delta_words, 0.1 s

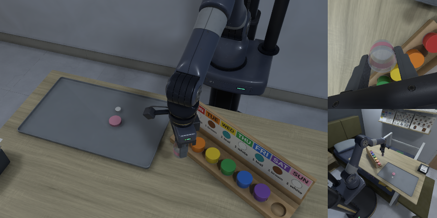R 38 728 522, 0 100 0, -22 0 98, 40. Base. Camera 871, -1 74 68, 100 1 0

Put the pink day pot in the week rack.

R right 49 near 24 tipaway 0 close 5 B500500500
